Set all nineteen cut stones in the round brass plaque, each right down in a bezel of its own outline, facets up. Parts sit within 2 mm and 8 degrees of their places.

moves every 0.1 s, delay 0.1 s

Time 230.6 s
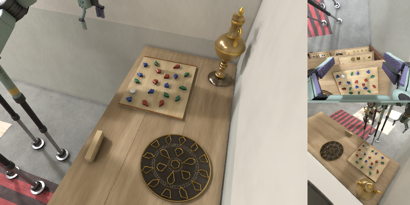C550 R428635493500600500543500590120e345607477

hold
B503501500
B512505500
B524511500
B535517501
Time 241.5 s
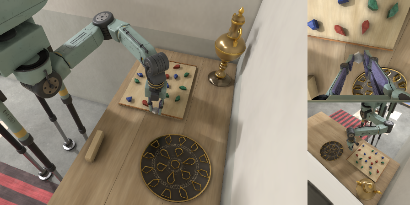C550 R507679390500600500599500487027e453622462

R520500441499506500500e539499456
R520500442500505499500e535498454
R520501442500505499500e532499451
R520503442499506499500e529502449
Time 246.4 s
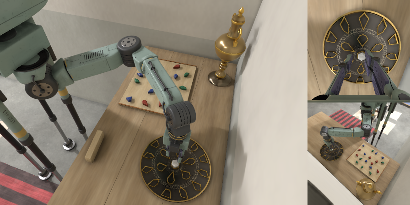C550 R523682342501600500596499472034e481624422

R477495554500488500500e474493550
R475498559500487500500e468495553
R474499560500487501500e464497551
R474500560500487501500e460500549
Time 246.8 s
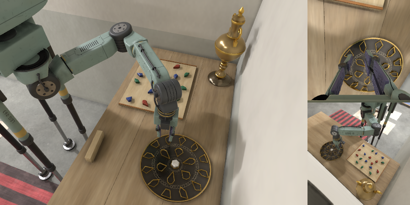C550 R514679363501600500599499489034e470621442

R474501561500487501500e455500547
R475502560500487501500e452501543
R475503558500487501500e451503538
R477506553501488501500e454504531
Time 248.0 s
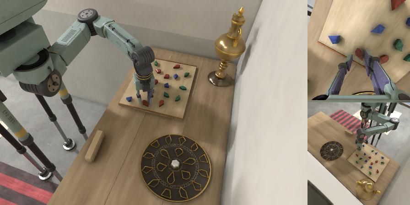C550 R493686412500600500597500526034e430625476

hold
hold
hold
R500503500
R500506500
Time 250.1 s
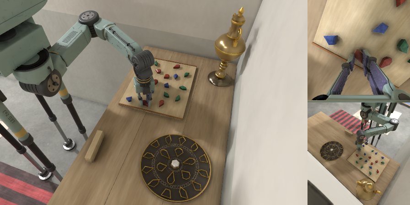C550 R493690412501600500597499526021e430627476

R500496500
R500492500
R500487500
R500484499e500490498
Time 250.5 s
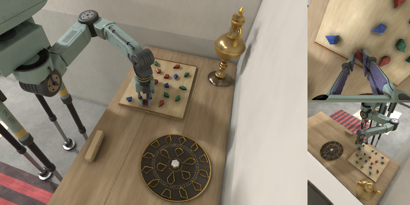C550 R493688412501600500597499526021e430626476

R502484494500496501500e505488496
R504486487500490501500e512490493
R508489476500483500500e521488488
R512491464500476500500e530485482
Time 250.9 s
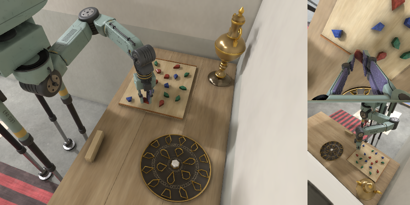C550 R495682408500600500594500535021e432622474

R515494453500468500500e539484474
R517496446500462500500e543484468
R518498442499460499500e544485462
R519499439499458499500e543485457
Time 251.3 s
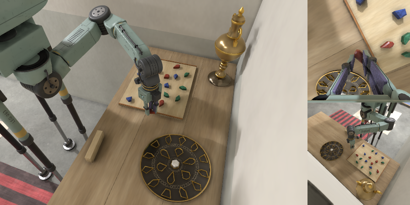C550 R501679388499600500566500575021e448616464

R519499440500458499500
R519499440500458499500
R519500440499458499500e536504452
R520500440499458499500e533509451
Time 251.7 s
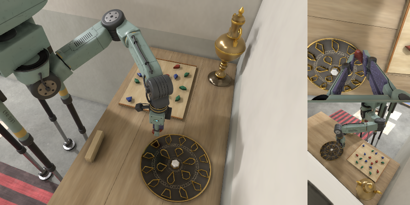C550 R509679362500600501511499599021e466610444

R519502439499457499500e529504446
R518503441499458499500e523500445
R517505447499463499500e518501449
R515508455499468499500e513503456
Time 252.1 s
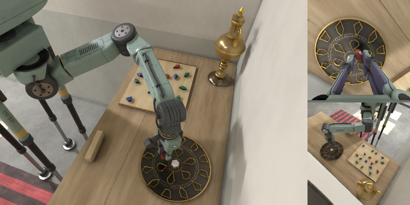C550 R517680337499600500452500588021e478612421

R512510466500475499500
R508511476500482499500
R505510487499490499500
R503509494499495499500
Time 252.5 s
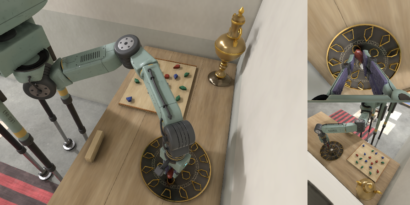C550 R521684323500600500426500567021e483614405

R501506498
R500505500
hold
hold
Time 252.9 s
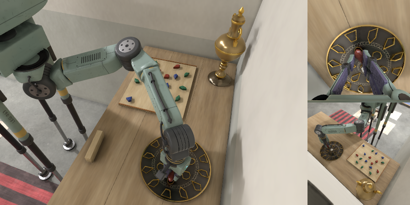C550 R522687322501600500424501565021e483616404

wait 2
R500501500
R500503500
R500505500
R500505500
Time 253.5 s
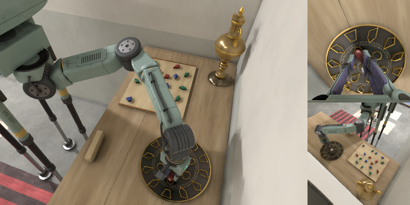C550 R522687322500600500424501566021e483616404

R500505500
R500505500
R500506500
R500505500
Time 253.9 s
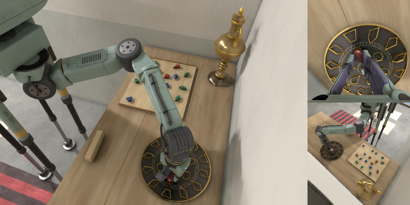C550 R522689322501600500425501566021e484617404

R500504500
R500503500
R500503500
hold
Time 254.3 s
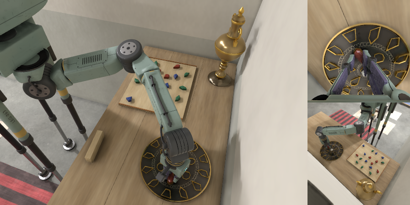C550 R522691322501600500425501566021e484618404

hold
hold
R500499500500500501510
R500499500501500501507
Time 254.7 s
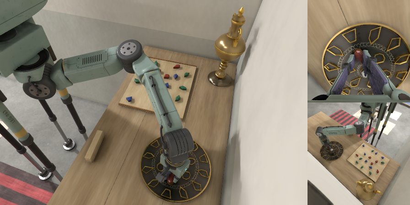C550 R522692322501600499425501566021e484619404

hold
hold
hold
hold
R500496500
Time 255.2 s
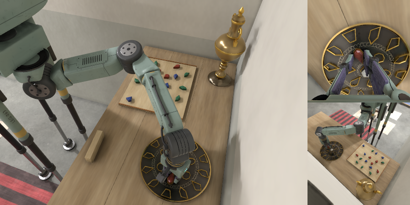C550 R522692322500600500425500566028e484619403

R500492500
R500487500e498492500
R500485502500499500504e497489502
R500483507500498500500e496488506
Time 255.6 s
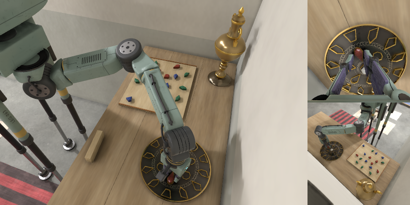C550 R522688322500600500424500566028e484617403

R499484514500497500500
R497486524500495500500
R497488535500493500500
R496492547500491500500
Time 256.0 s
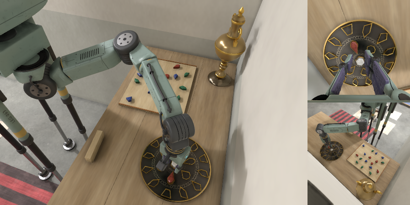C550 R521681330500600500421500561032e481612409

R495496553500489500500e485502549
R495498557500488501500e482505550
R495499561500487501500
R494500561500487501500
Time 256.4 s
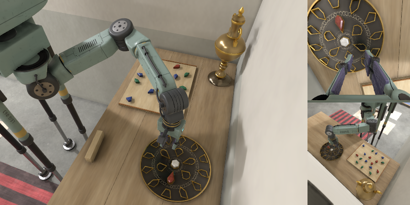C550 R519679353500600500412501547032e475612429

R494500561501487501500e471496543
R495500560501488501500e469495539
R495500560501488500500e468496536
R495502560500488500500e466499535
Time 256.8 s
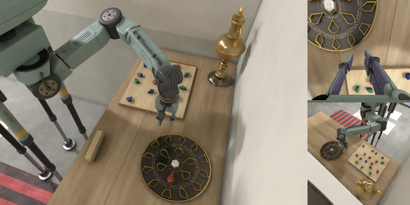C550 R517679379500600500405500530032e462610448

R495503560500488501500e466500532
R495506554500489501500e470502526
R496508545501490500500e475503520
R497510533501493500500e483503513
